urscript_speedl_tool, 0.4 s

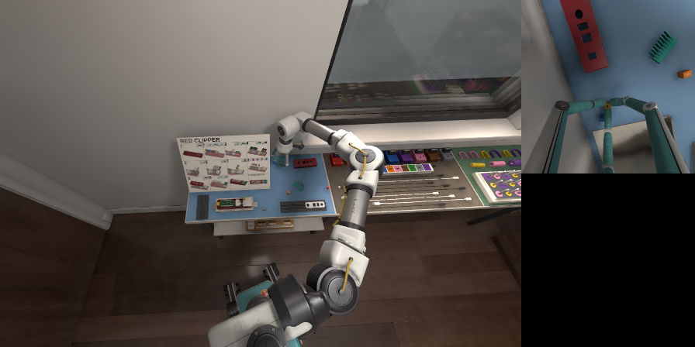R 111 978 618, 0 100 0, -65 0 -76, 8, tips 0 -11 199, 8 4 199, -10 5 199. Base. Head -22 60. Camera 1011, 0 87 49, 100 0 0

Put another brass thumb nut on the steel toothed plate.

speedl(in_tool([-0.002, -0.001, -0.041, 0.00, 0.00, -0.33]), a=5)
rq_move(255)
set_thumb([0.000, 0.000, 0.000])
set_index([0.000, 0.000, 0.000])
set_middle([0.000, 0.000, 0.000])
set_base([0.000, 0.000, 0.000])
set_head([0.00, 0.00])
